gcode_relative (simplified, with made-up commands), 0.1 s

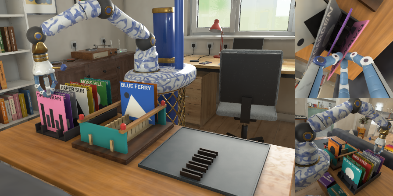R 618 -161 201, -5 -1 -100, 100 -1 -5, 5, tips 0 -12 147, 9 5 147, -8 5 147. Base. Camera 1295 792 502, -80 -52 -30, -53 85 -4

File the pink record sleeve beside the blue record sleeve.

G91 G1 X0.0 Y0.0 Z0.0 A0.0 B0.0 C0.0 S0.0
M100 (thumb) 0.0 4.9 -2.5
M100 (index) -6.8 -3.9 -2.9
M100 (middle) 0.8 -0.4 -1.8
